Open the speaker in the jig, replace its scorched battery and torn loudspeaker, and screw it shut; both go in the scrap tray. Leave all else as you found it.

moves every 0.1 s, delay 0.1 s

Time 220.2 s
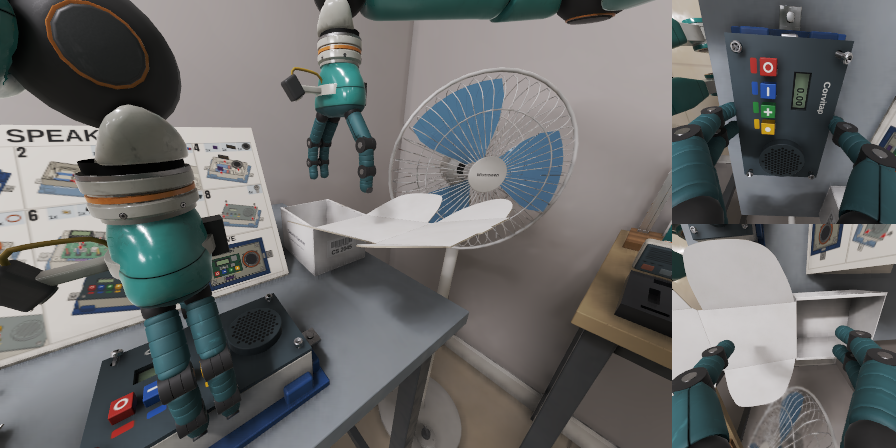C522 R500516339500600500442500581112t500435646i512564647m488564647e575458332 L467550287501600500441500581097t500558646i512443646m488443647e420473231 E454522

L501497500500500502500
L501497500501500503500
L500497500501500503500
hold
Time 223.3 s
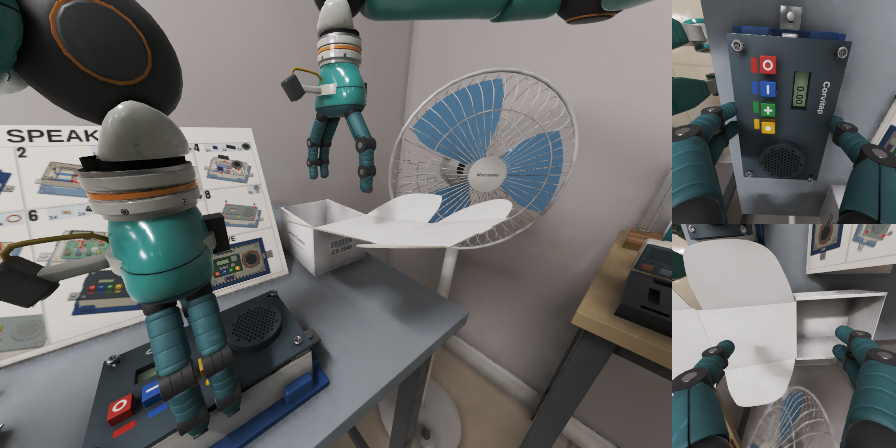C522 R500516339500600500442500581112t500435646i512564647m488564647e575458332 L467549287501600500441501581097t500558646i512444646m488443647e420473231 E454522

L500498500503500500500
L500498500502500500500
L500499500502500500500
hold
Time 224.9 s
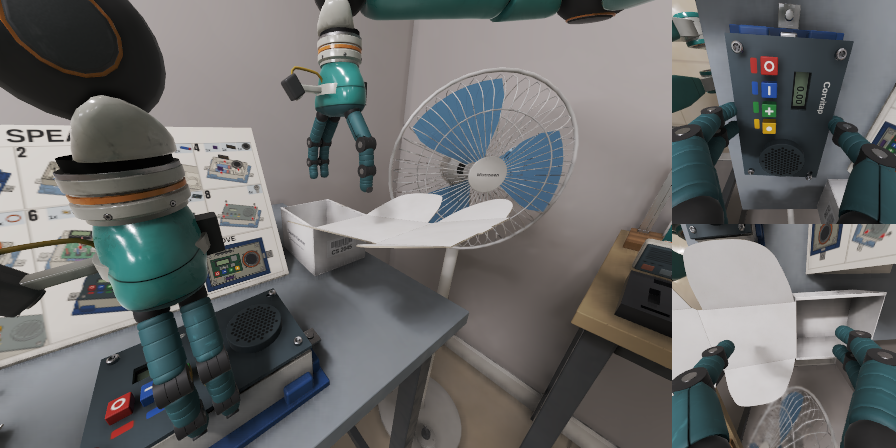C522 R500516339500600500442500581112t500435646i512564647m488564647e575458332 L467549287501600505441497581097t500558646i512443646m488443647e418473230 E454522

hold
hold
hold
hold
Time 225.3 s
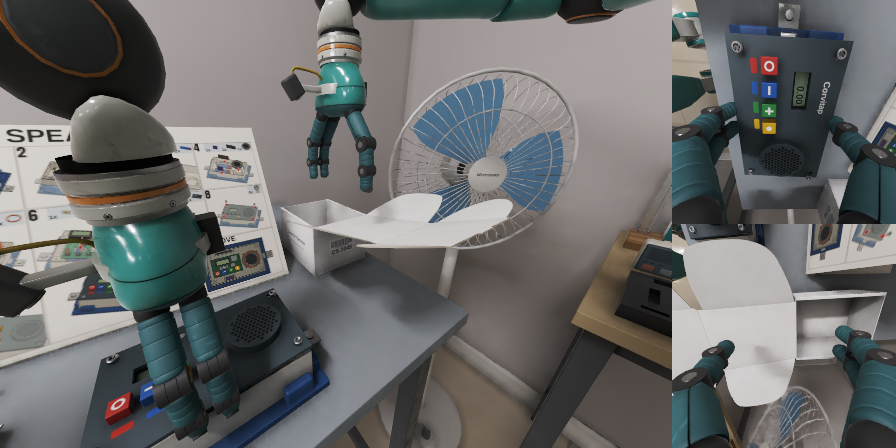C522 R500516339500600500442500581112t500435646i512564647m488564647e575458332 L467549287501600505441497581097t500558646i512443646m488443647e418473230 E454522

hold
hold
hold
hold
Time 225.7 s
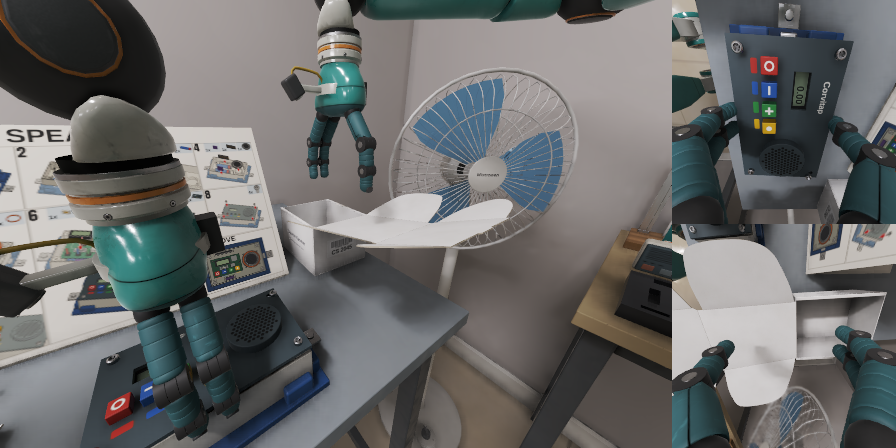C522 R500516339500600500442500581112t500435646i512564647m488564647e575458332 L467549287501600505441497581097t500558646i512443646m488443647e418473230 E454522

hold
hold
hold
hold
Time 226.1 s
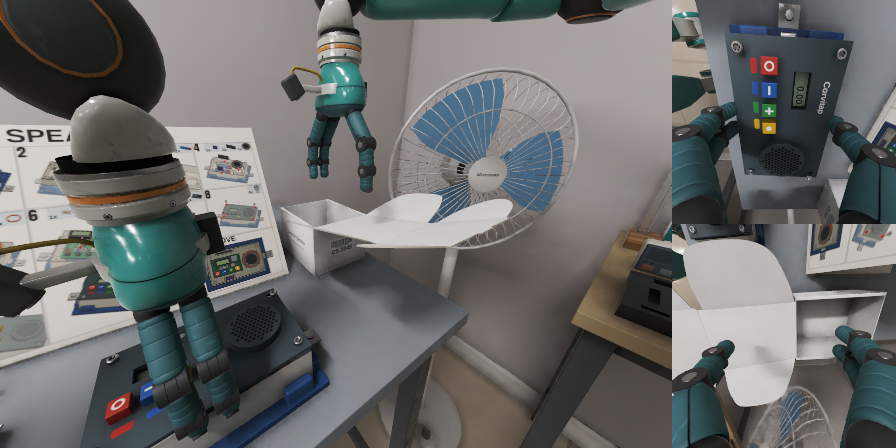C522 R500516339500600500442500581112t500435646i512564647m488564647e575458332 L467549287501600505441497581097t500558646i512443646m488443647e418473230 E454522

R492500494499501498500t500506500i500495500m500494500
R483500487498503495500t500513500i500489500m500488500
R472500478497504491500i500489500m500488500
R463500472496505488500i500489500m500488500e442504507
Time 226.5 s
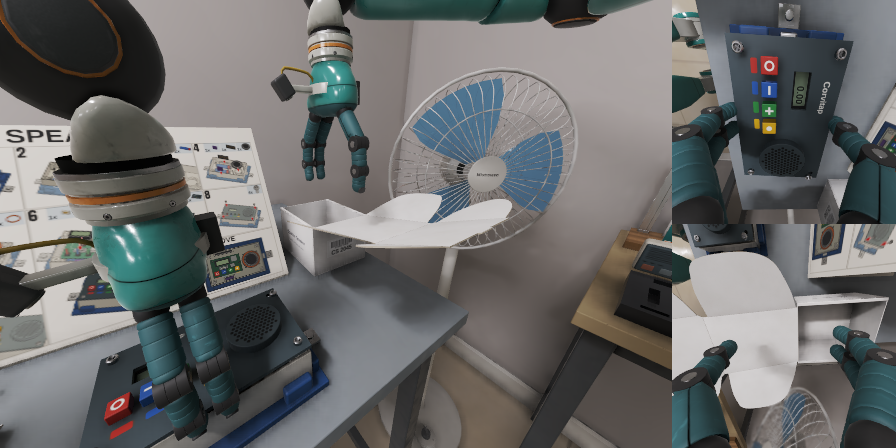C522 R497516337504600499443503582101t500440646i512559647m488558647e570459333 L467549287501600505441497581097t500558646i512443646m488443647e418473229 E454522

R456500466495507486500t500504500i500488500m500489500e429504502 L500499500
R454503463494508485500t500504500i500495500m500495500e426501495
R463517467495506487500t500506500i500495500m500495500e439503490
R476535475497504490500i500500499m500499500e457514491
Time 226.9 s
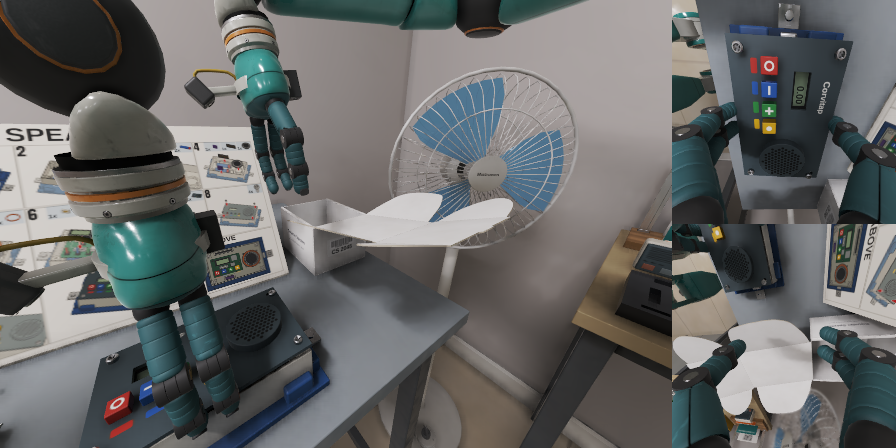C522 R480516323523597491454519586080t500449646i512546647m488545647e542460334 L467549287501600505441497581097t500558646i512443646m488443647e418473230 E454522

R493547487498503495500t500501500i500495500m500495500e481522497
R505550496t500500499i500498500m500499500
R509540500t500503499
R508529500t500504500i500497500m500497500 L500499501501500500500
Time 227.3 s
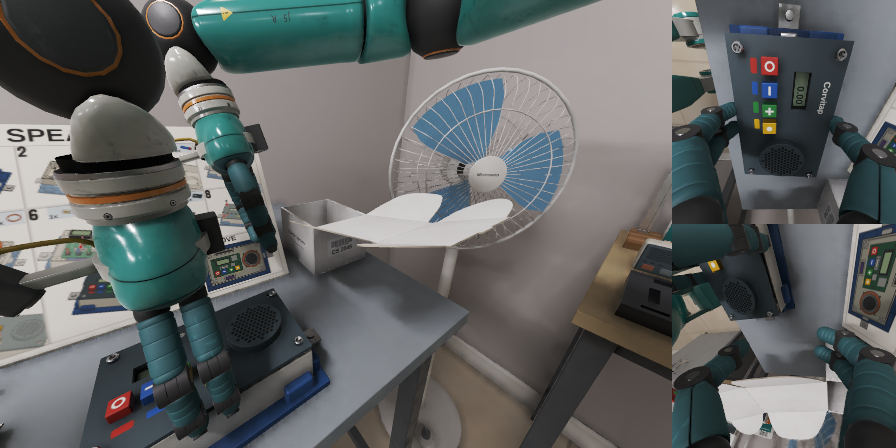C522 R476534316532594486460527588074t500452646i512543647m488542647e531468332 L467549287501600505441497581097t500558646i512444646m488443647e418473230 E454522

R507522500t500510500i500491500m500492500
R506517500t500501500i500501500m500501500
R504509500t500499500i500503500m500503500
hold
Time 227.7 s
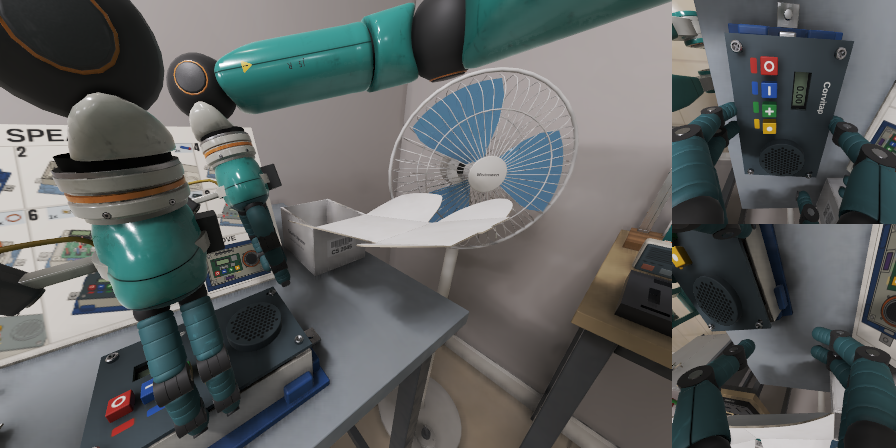C522 R479544316531594486460526588062t500459645i512538647m488538647e534473333 L467549287501600506441496581097t500558646i512443646m488443647e418473230 E454522

R500500500i500502500
hold
R500501500
R498503501
R495505502
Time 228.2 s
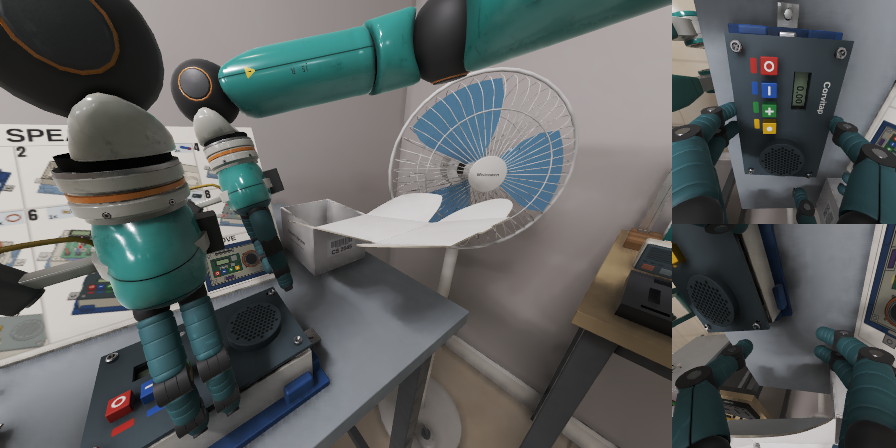C522 R479545316531594486459526588069t500456645i512543647m488542647e534473333 L467549287501600506441496581097t500558646i512443646m488443647e418473229 E454522

R493504501
R493503500
R494502500
R495501500
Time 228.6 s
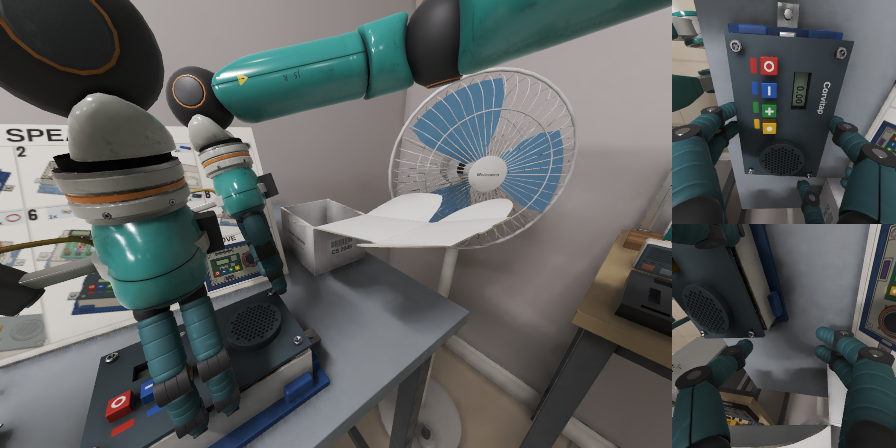C522 R476547316531594486460526588069t500456645i512543647m488542647e531475332 L467549287501600506441496581097t500558646i512443646m488443647e418473229 E454522

R495500501
R495500500
R496501500
R497500500
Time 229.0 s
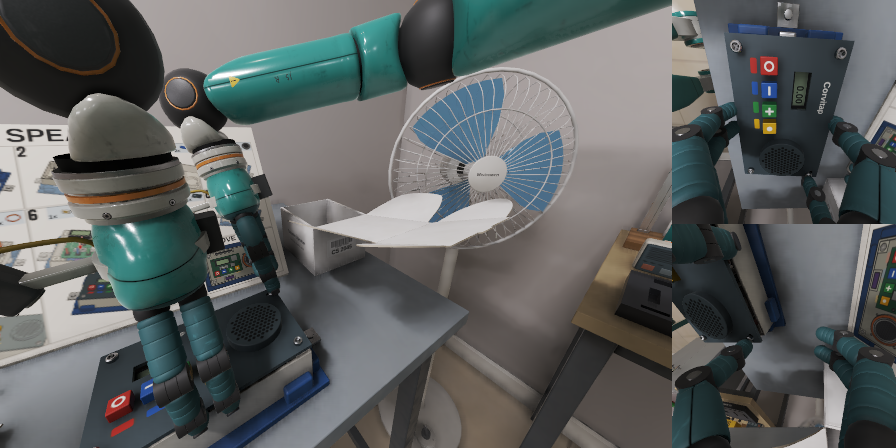C522 R474547316531594486459526588070t500456645i512543647m488542647e529475332 L467549287501600506441496581097t500558646i512443646m488443647e418473229 E454522

R498500500
R499499500
R500498500
R502495500
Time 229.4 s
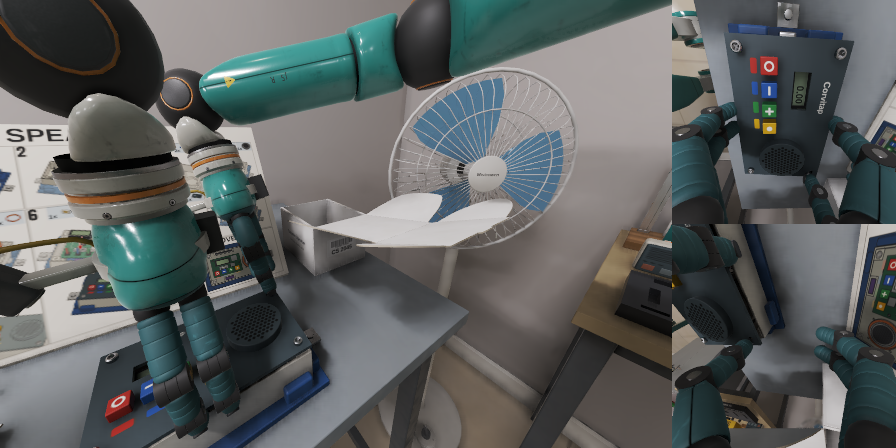C522 R473547316531594486459526587070t500456645i512543647m488542647e528475331 L467549287501600506441496581097t500558646i512443646m488443647e418473230 E454522

R504492500
R507490500
R507492499
R507494500
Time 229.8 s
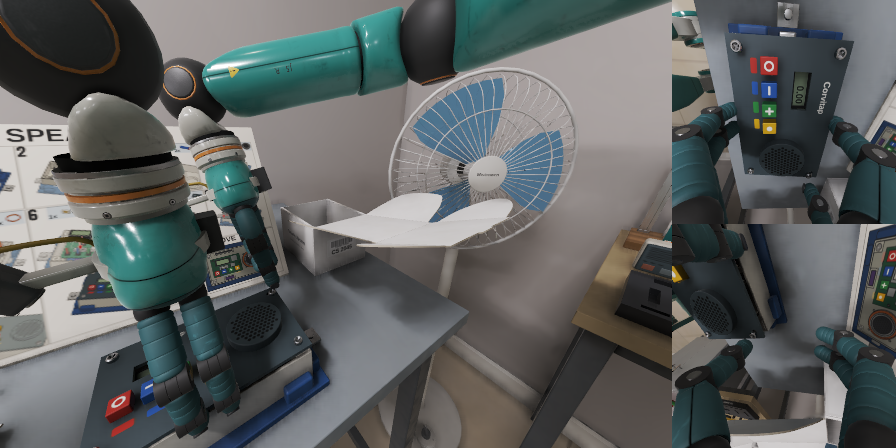C522 R475544316531594486459526588070t500456645i512543647m488543647e530473332 L467549287501600506441496581097t500558646i512443646m488443647e418473229 E454522

R504497500
hold
hold
R501505501 Lt500455494i500536498
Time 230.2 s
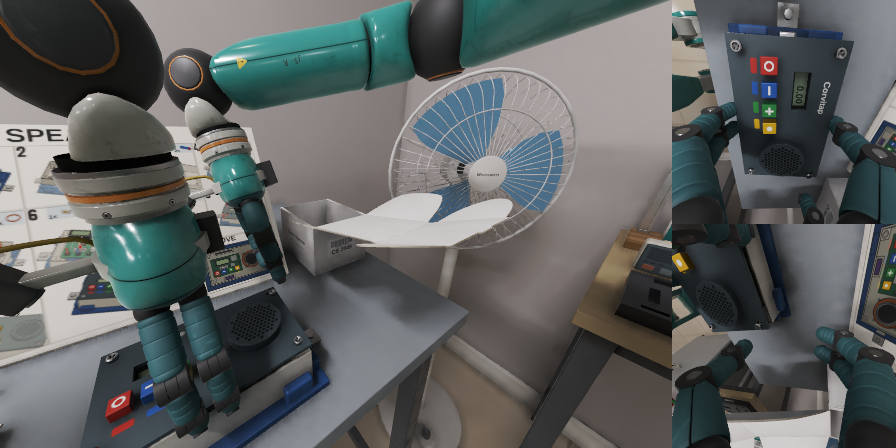C522 R477543316531594486459526588070t500456645i512543647m488543647e532472333 L467549287501600506441496581097t500558646i512443646m488443647e418473229 E454522

R502509503
R502511503
R500510502
R499508500
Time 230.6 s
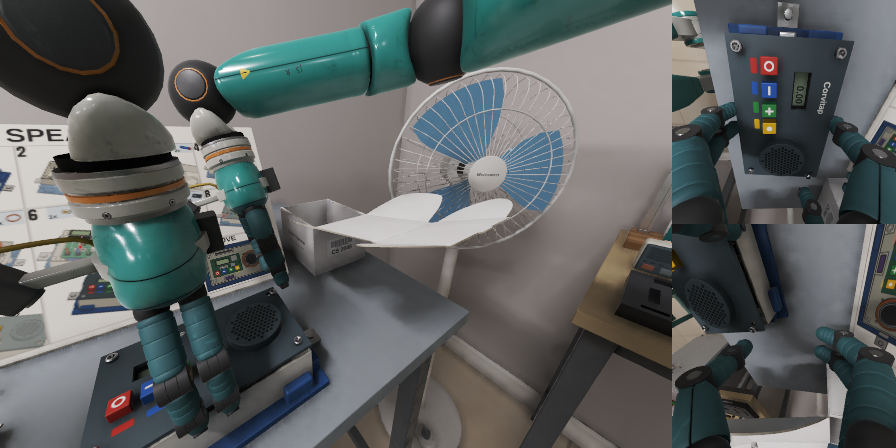C522 R477546317531594486459526588070t500456645i512543647m488543647e533474333 L467549287501600506441496581097t500558646i512444646m488443647e418473229 E454522

R498505499
R497502499
R497500500
R497500500
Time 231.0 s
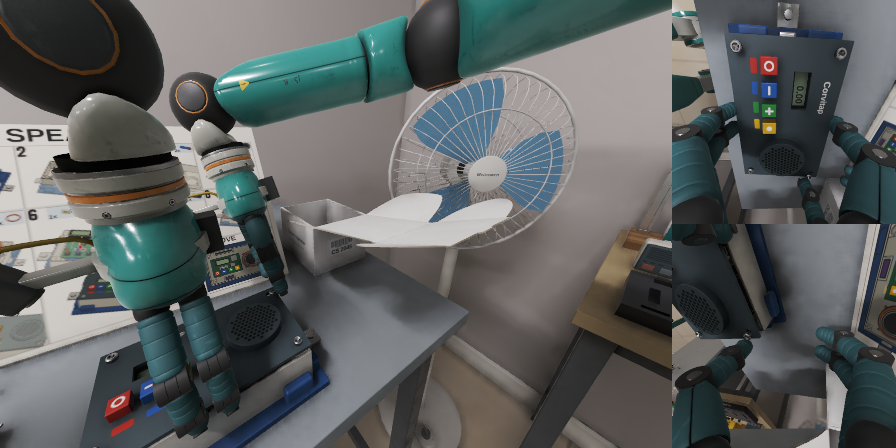C522 R477548317531594486459526587070t500456645i512543647m488543647e532475332 L467549287501600506441496581097t500558646i512444646m488443647e418473229 E454522

R497500499
R497500499
Rt500501500
R499501500
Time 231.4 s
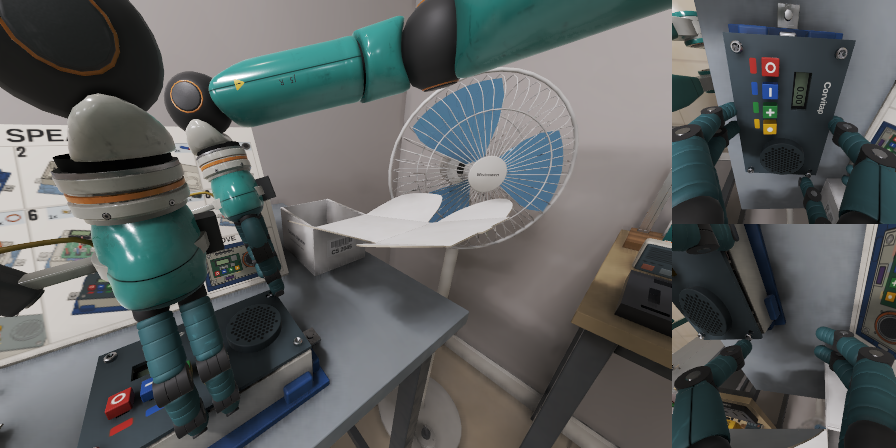C522 R476548317531594486459526587071t500455645i512543647m488543647e530475332 L467549287501600506441496581097t500558646i512444646m488444647e418473230 E454522

R499501500t500502500
R500500500
R501499500501500500500
R503495500
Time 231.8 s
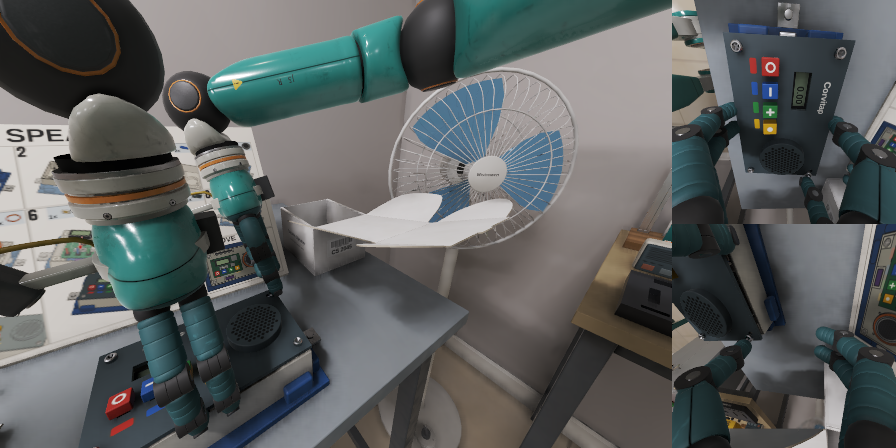C522 R475548317531594486459527587071t500455645i512543647m488543647e530475332 L467549287501600506441496581097t500558646i512444646m488443647e418473230 E454522

R504491500t500502500
R503489499t500501500
R502489498t500499500
R501493499t500499500
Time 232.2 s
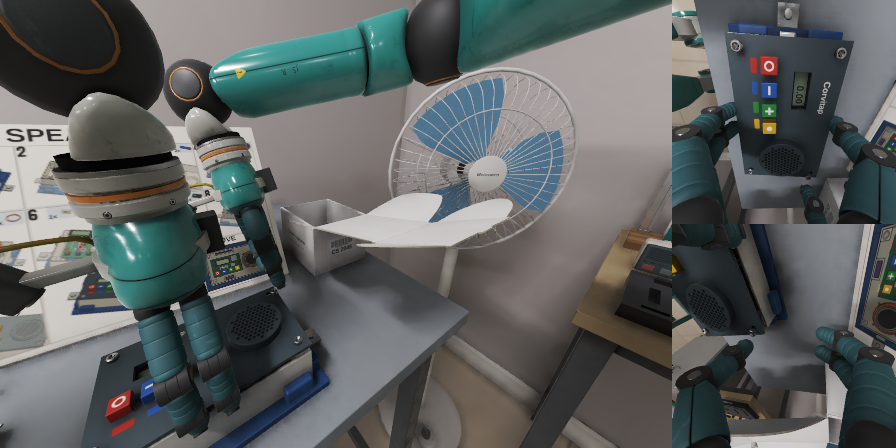C522 R477544317531594487459526588069t500457645i512543647m488543647e532473332 L467549287501600506441496581097t500558646i512444646m488443647e418473230 E454522

R501497500
hold
hold
L500499500
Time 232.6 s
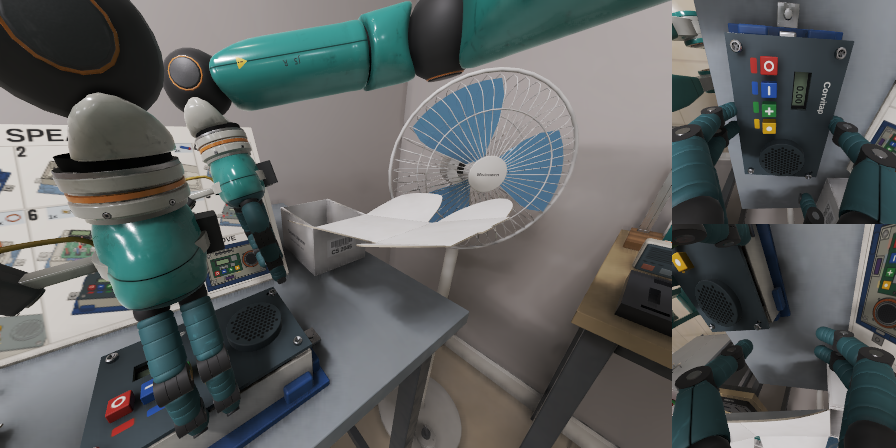C522 R477543316531594487459526588069t500456645i512543647m488543647e532473333 L467549287501600506441496581097t500558646i512444646m488443647e418473229 E454522

L500499499500500499500
L500498499
L500499500501500499500
L500499500
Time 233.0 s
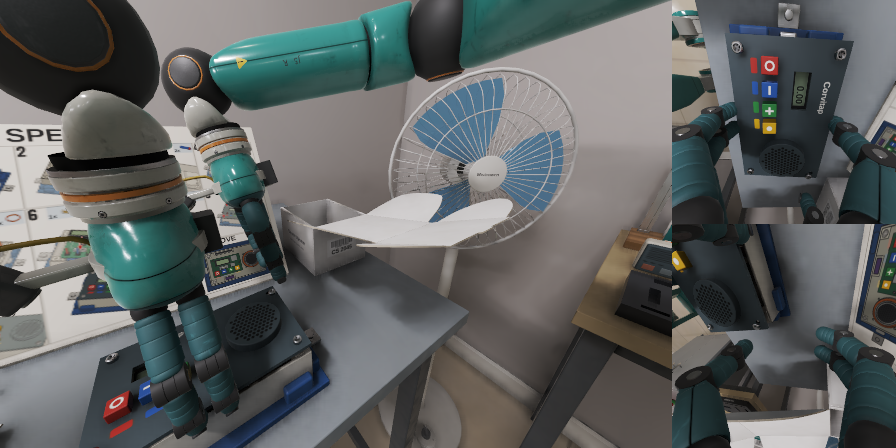C522 R477543316531594487459526588069t500456645i512543647m488543647e532473333 L467548287502600506441497581097t500558646i512444646m488443647e418473229 E454522

hold
hold
hold
hold
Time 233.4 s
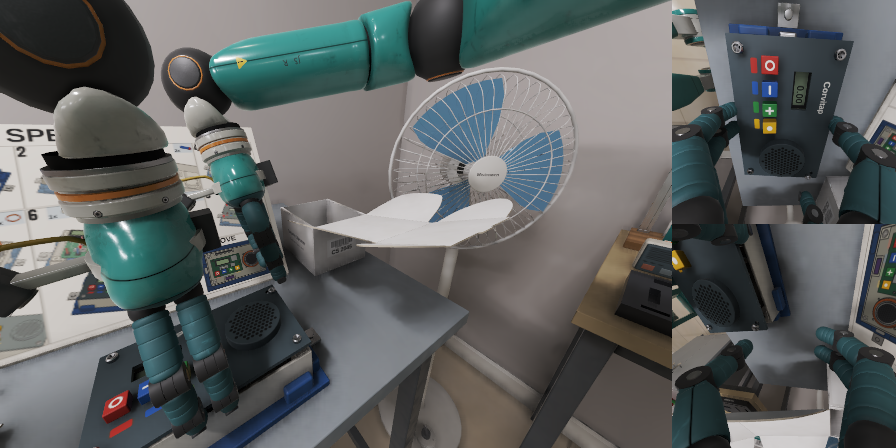C522 R477543316531594487459526588069t500456645i512543647m488543647e532473333 L467548287502600506441496581097t500558646i512444646m488443647e417473229 E454522

Rt500495501i500505501m500505501
Rt500487503i500512502m500512502
Rt500478502i500523501m500523501
Rt500476500i500522500m500522500
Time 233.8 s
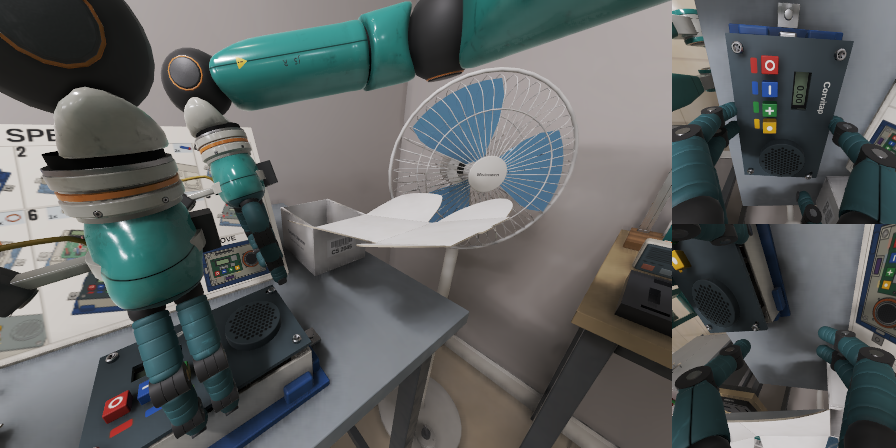C522 R477543316531594487459526588080t500451647i512548648m488548648e532473333 L467548287502600506441496581097t500558646i512444646m488443647e417473229 E454522

Rt500485499m500515499
Rt500491498i500510498m500511498
Rt500494498
Rt500496498i500504499m500504499
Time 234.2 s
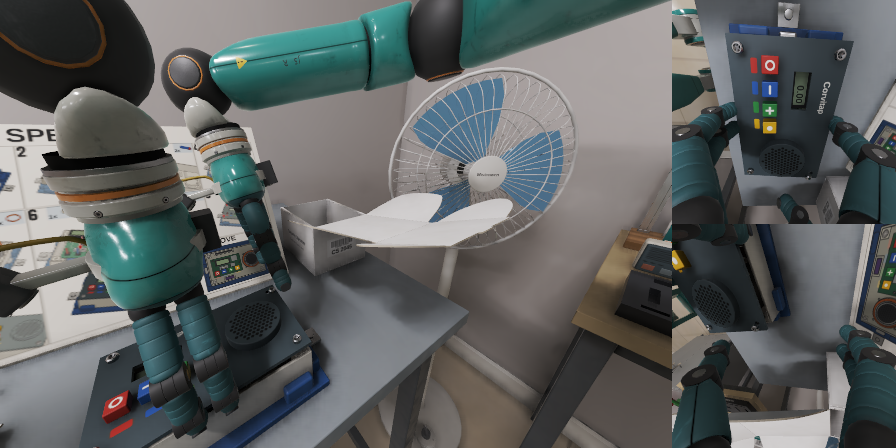C522 R477543316531594487459526588125t500428647i512570648m488570648e532473333 L467548287502600506441496581097t500558646i512444646m488443647e417473229 E454522

Rt500499499
hold
Rt500504500i500496500m500496500
Rt500512500i500488500m500488500
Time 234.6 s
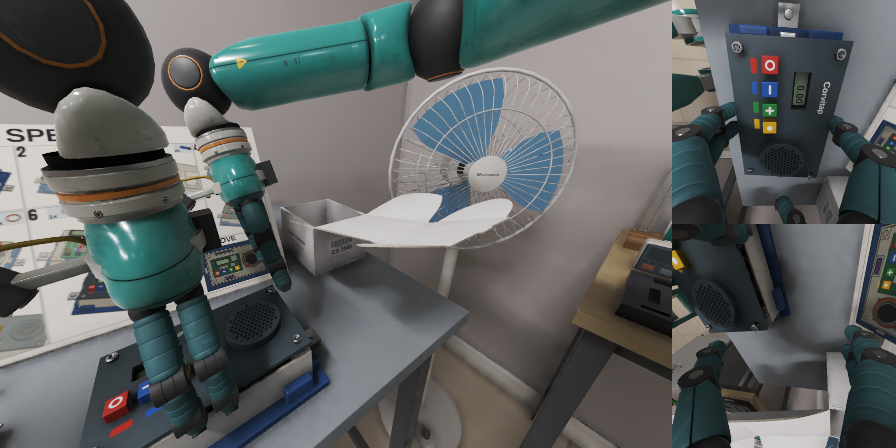C522 R477543316531594487459526588126t500425645i512574647m488574647e532473333 L467548287502600506441496581097t500558646i512444646m488443647e417473229 E454522

Rt500512500i500488500
Rt500510499i500489499m500490499
Rt500507500i500489500m500490500
Rt500506500i500489500m500489500
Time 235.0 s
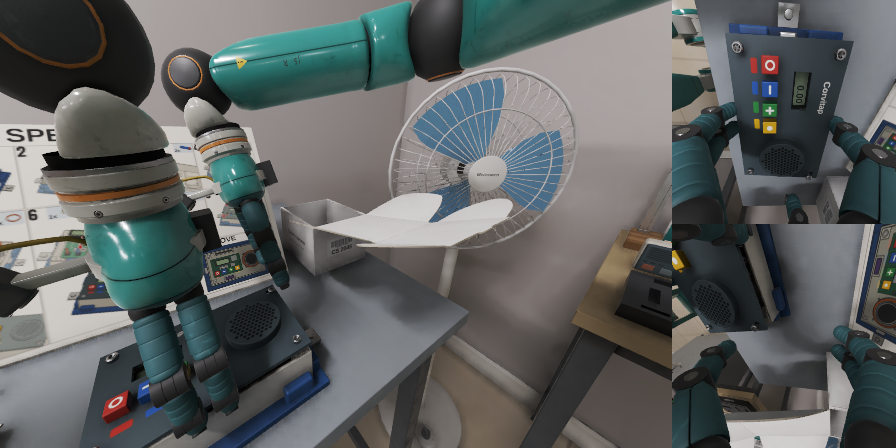C522 R477543316531594487459526588106t500438646i512561647m488561647e532473333 L467548287502600506441496581097t500558646i512444646m488443647e417473229 E454522

Rt500505500i500488500m500488500
Rt500506500i500489498m500489499
Rt500507500i500488493m500489494
Rt500508500i500487487m500488489
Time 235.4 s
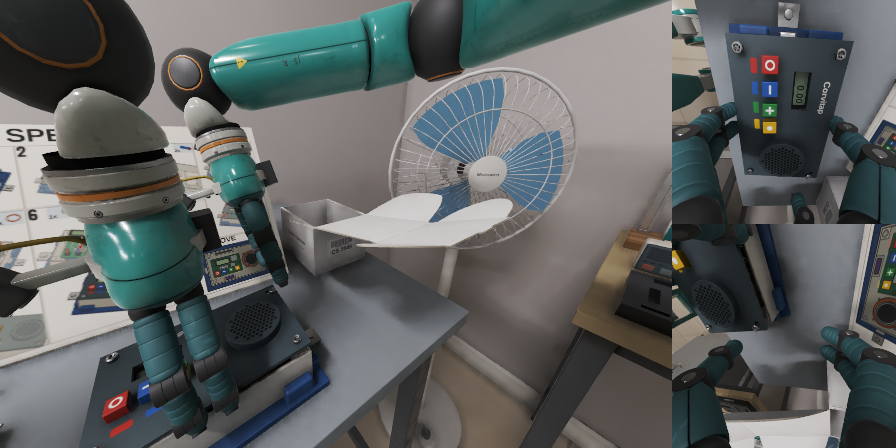C522 R477543316531594487459526588085t500445646i512547646m488548647e532473333 L467548287502600506441496581097t500558646i512444646m488443647e417473229 E454522

Rt500509498i500488486m500487485
Rt500509495i500490491m500489490
Rt500509491i500490496m500490494
Rt500510488i500491499m500490498
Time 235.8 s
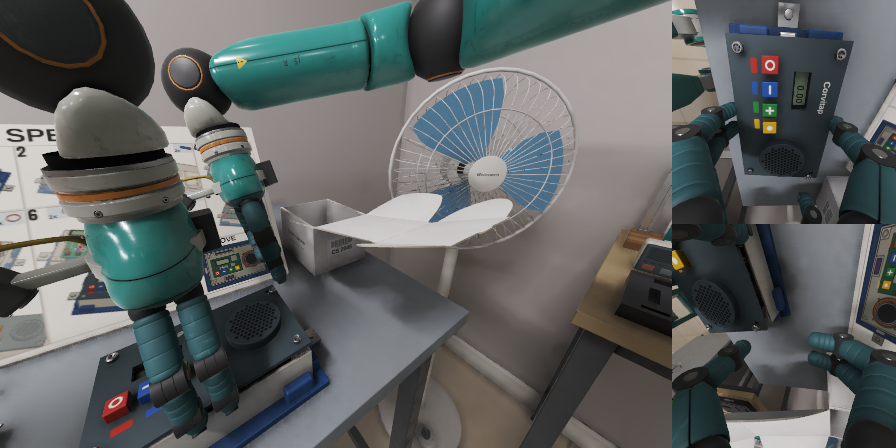C522 R477543316531594487459526588058t500456644i512530632m488531632e532473333 L467548287502600506441496581097t500558646i512444646m488443647e417473229 E454522

Rt500511488i500494499m500494499
Rt500510493i500494500m500495500
Rt500507497i500495500m500495500
Rt500506499
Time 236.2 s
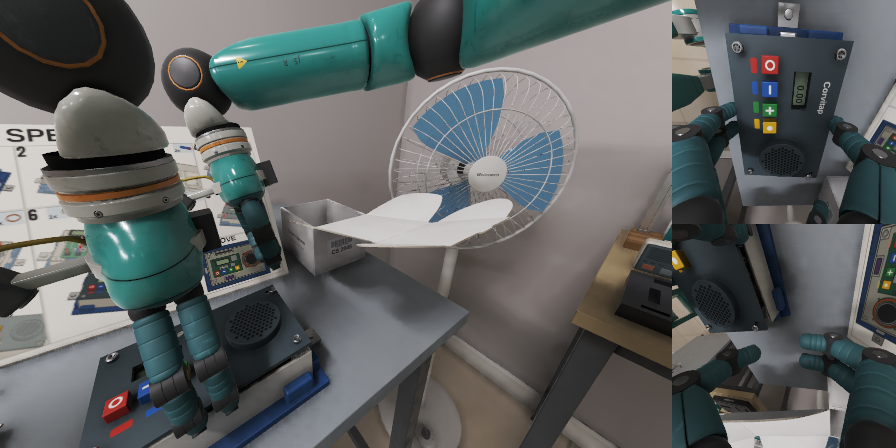C522 R477543316531594487459526588036t500469630i512522631m488523631e532473333 L467548287502600506441496581097t500558646i512444646m488443647e417473229 E454522

Rt500505500
Rt500507500
hold
Rt500502500
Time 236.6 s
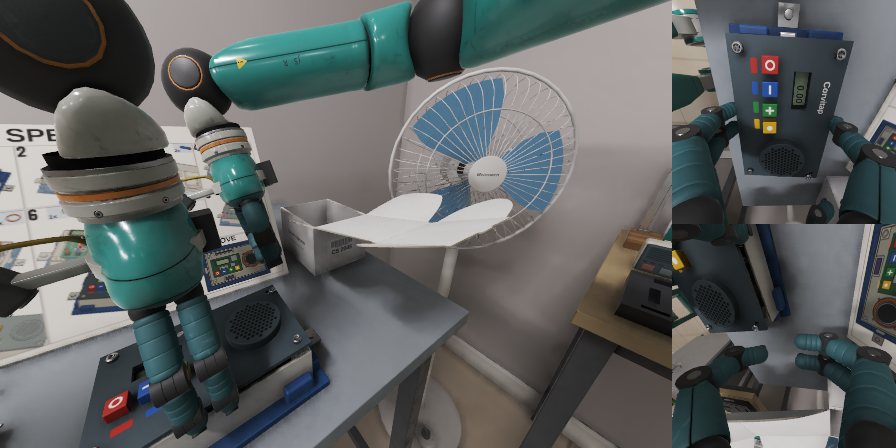C522 R477543316531594487459526588025t500476630i512518631m488519631e532473333 L467548287502600506441496581097t500558646i512444646m488443647e417473229 E454522

Rt500501499i500498499m500497499
Rt500502500i500500499m500499500
Rt500503499i500497499m500498499
Rt500501500i500501500m500501500
hold
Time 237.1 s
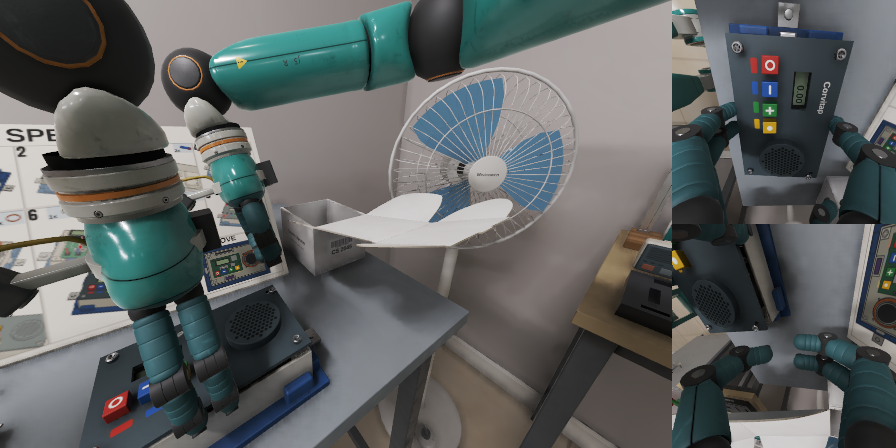C522 R477543316531594487459526588019t500481629i512517630m488517630e532473333 L467548287502600506441496581097t500558646i512444646m488443647e417473229 E454522

hold
hold
R500499497501502501500
R501498495502504502500
R502497494502505502500
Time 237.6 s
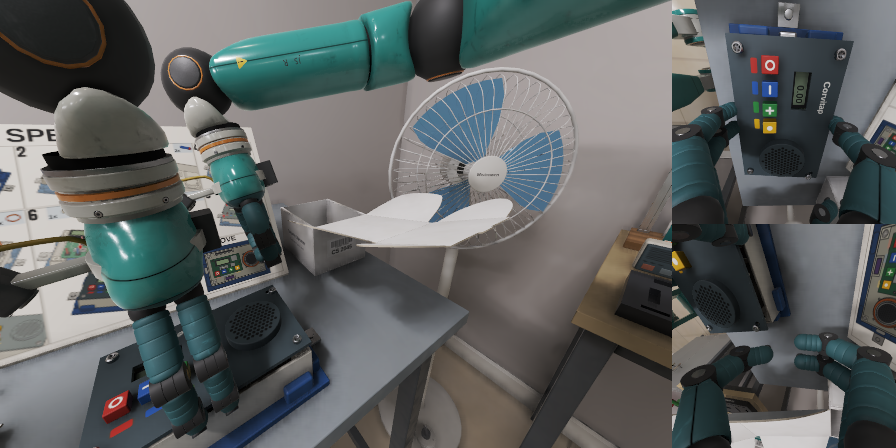C522 R477543316531594487460525588020t500481629i512518630m488518630e533472333 L467548287502600506441496581097t500558646i512444646m488443647e417473229 E454522

R502497494502505502500 Li500537497
R501497493502504503500
R501497493503504503500
R502498494503505503500
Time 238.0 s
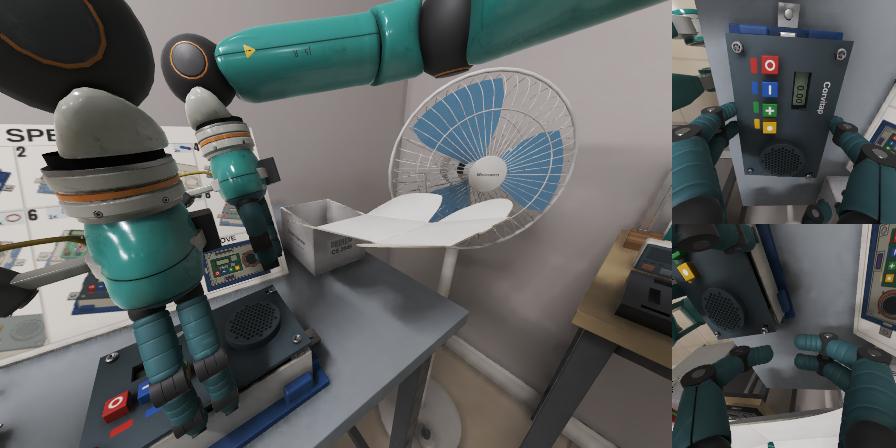C522 R478541313526596488466521592020t500481629i512518630m488518630e535471333 L467548287502600506441496581097t500558646i512444646m488443647e417473229 E454522

R502499494502505503500
R502500494502505503500
R501500493503506503500
R502501493503506502500
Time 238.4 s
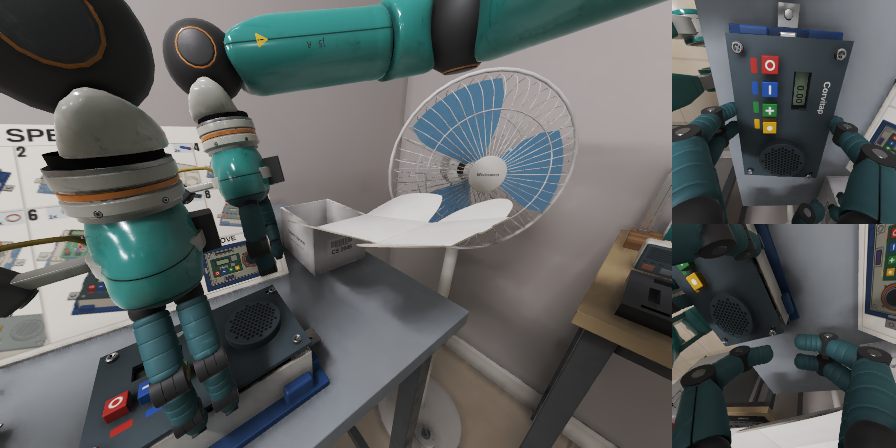C522 R478541310521597490472516595020t500481629i512518630m488518630e538470334 L467548287502600506441496581097t500558646i512444646m488443647e417473229 E454522

R502501493503505503500
R502502494503505503500
R502501494502505503500
hold
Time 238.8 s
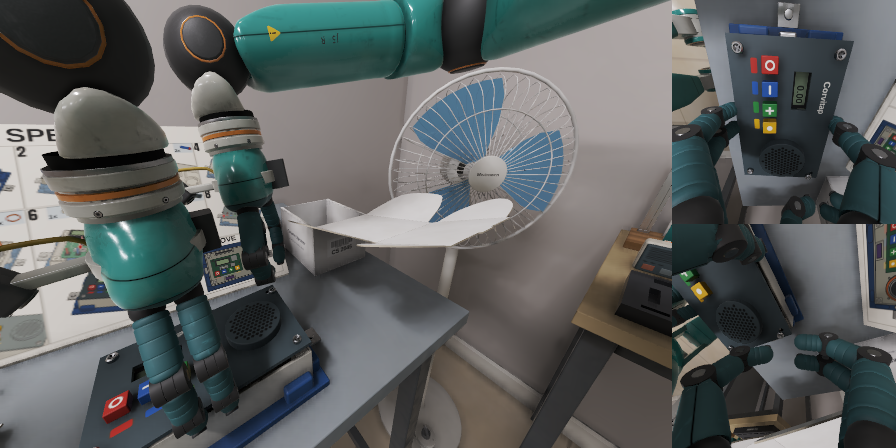C522 R479541308516598493479510597020t500481629i512518630m488518630e540470335 L467548287502600506441496581097t500558646i512444646m488443647e417473229 E454522

hold
hold
hold
hold
hold
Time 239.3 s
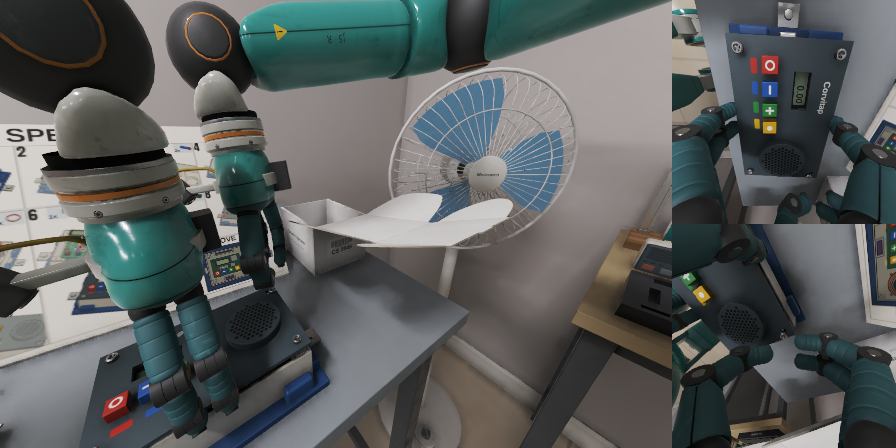C522 R479541307514599493481510598020t500481629i512518630m488518630e541470335 L467548287502600506441496581097t500558646i512444646m488443647e417473229 E454522

hold
R497501503500504499500
R493502506499509498500
R488502510497515497500e490501498
R484503513497520497500
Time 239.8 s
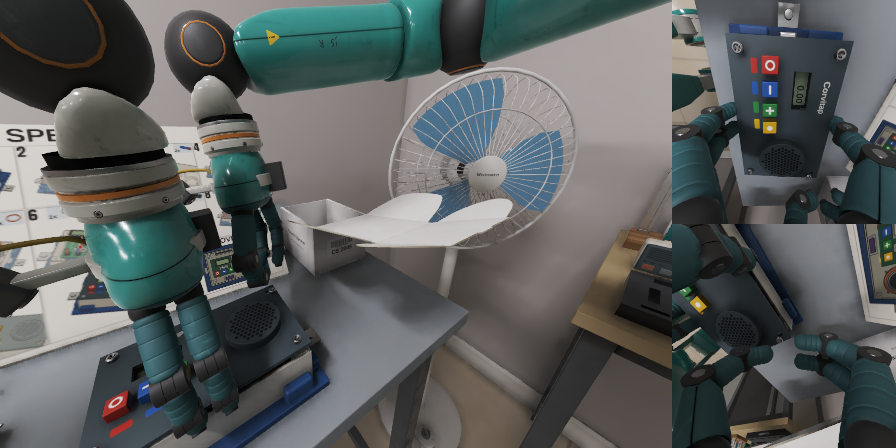C522 R477542308516598491490511599020t500481629i512518630m488518630e540470334 L467548287502600506441496581097t500558646i512444646m488443647e417473229 E454522

R483503514497523496500
R484503514497525495500
R489502510499525495500
R494502505503525494500
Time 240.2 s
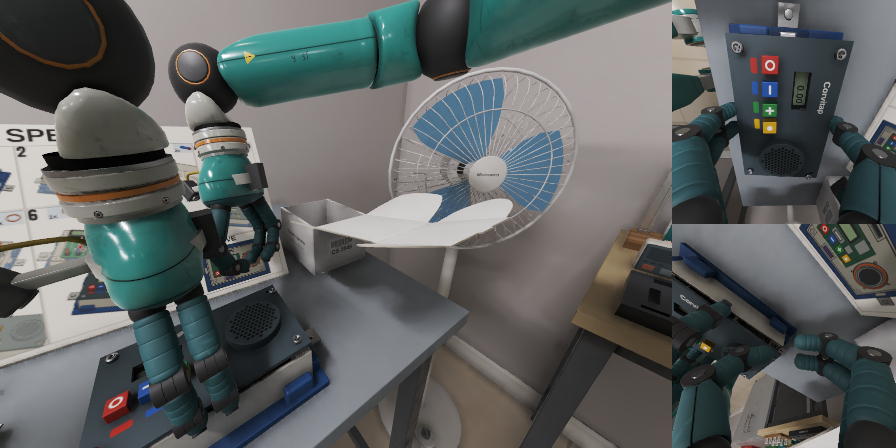C522 R470543314517597481526515596020t500481629i512518630m488518630e535472333 L467548287502600506441496581097t500558646i512444646m488443647e417473229 E454522

R496502501504525493500
R497502500505525493500
R497502499508524494500
R496502497511523495500
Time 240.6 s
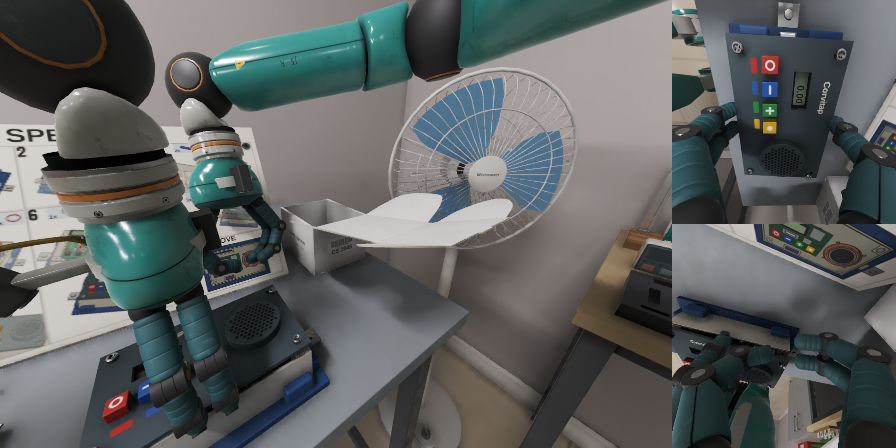C522 R469544315519596480560505580020t500481629i512518630m488518630e532473332 L467548287502600506441496581097t500558646i512444646m488443647e417473229 E454522

R496502496514522496500
R496502495516521496500
R495502495517520496500
R497503495517520496500
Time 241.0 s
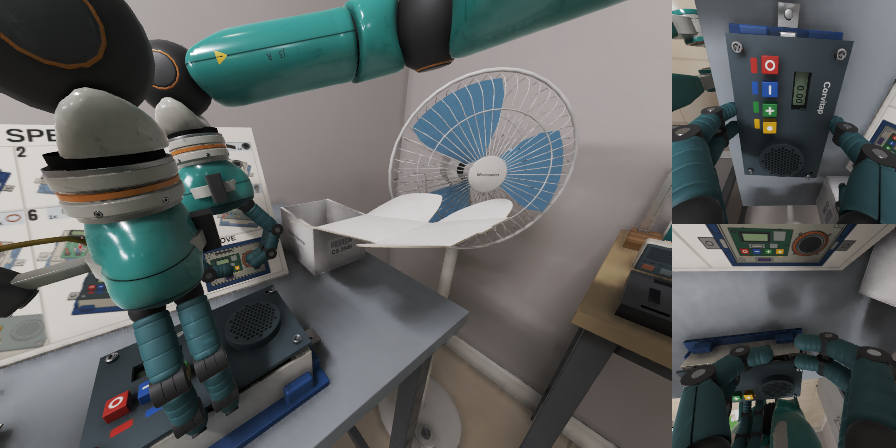C522 R467545313521598494581486556020t500481629i512518630m488518630e528470331 L467548287502600506441496581097t500558646i512444646m488443647e417473229 E454522

R500502495515521498500e488492495
R505502495511522500500
R512501496507522504500
R517501496504522507500
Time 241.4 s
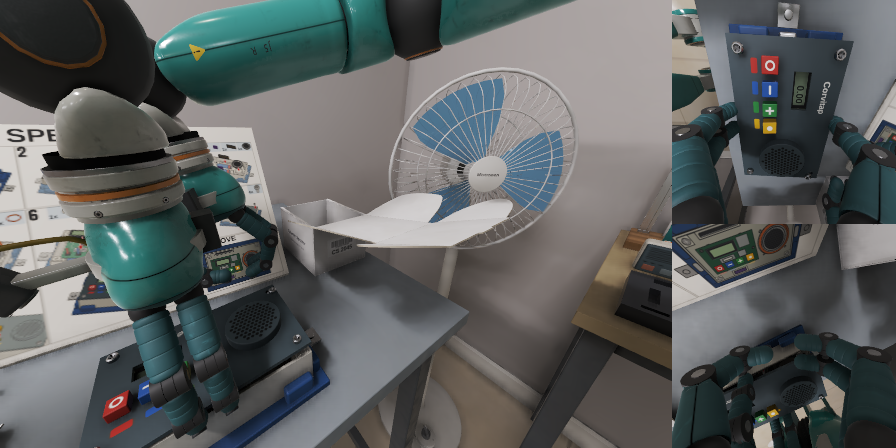C522 R468546311522597507594477525020t500481629i512518630m488518630e523467329 L467548287502600506441496581097t500558646i512444646m488443647e417473229 E454522

R519500496502521508500
R518500496501519508500
R514500497501514506500
R509499498500510504500
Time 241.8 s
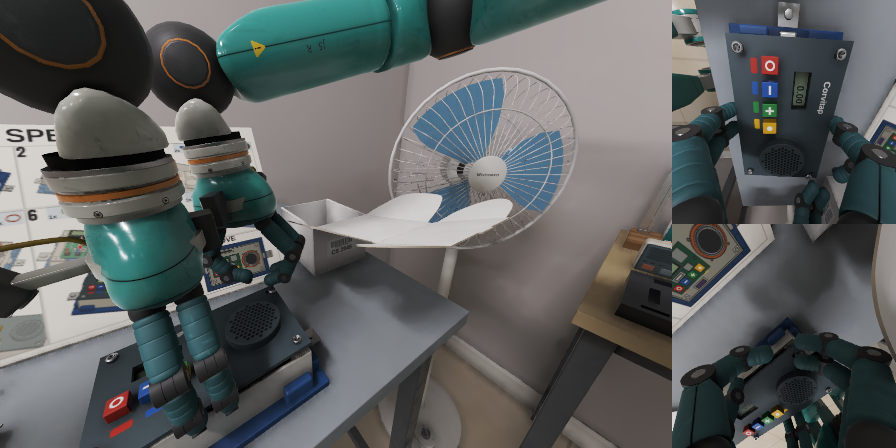C522 R475546310512599505599488496020t500481629i512518630m488518630e534466333 L467548287502600506441496581097t500558646i512444646m488443647e417473229 E454522

R505500499
hold
R500500500500500500500
hold
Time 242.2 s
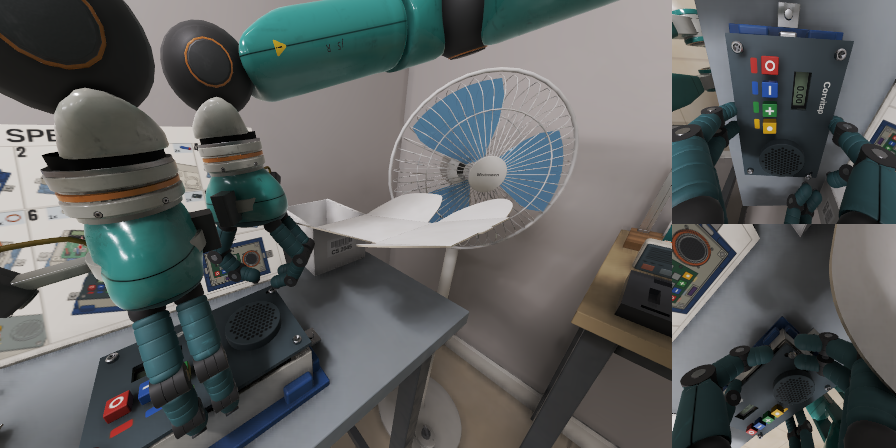C522 R477546309510599504599490489020t500481629i512518630m488518630e538466334 L467548287502600506441496581097t500558646i512444646m488443647e417473229 E454522

R500500500
R501502500
R502504499
R502504500
R501504500
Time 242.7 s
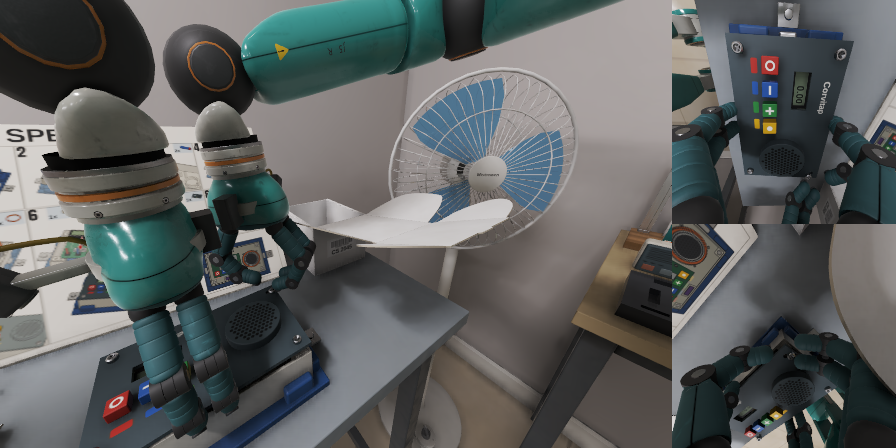C522 R478547309510599503599490489020t500481629i512518630m488518630e539466334 L467548287502600506441496581097t500558646i512444646m488443647e417473229 E454522

R500503500
R499502500
R498501501
R497501500
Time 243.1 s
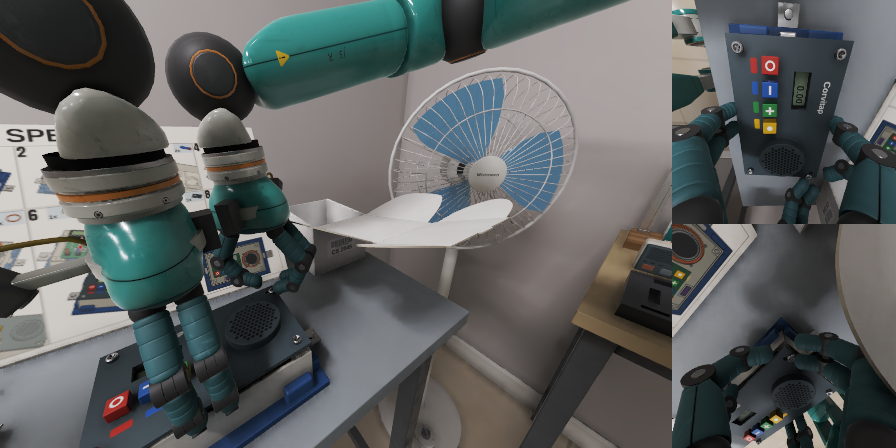C522 R478548309510599504599490489021t500481629i512518630m488518630e539467334 L467548287502600506441496581097t500558646i512444646m488444647e417473229 E454522

R497500500
R497500500
R497500500m500499500
R497500500m500498500
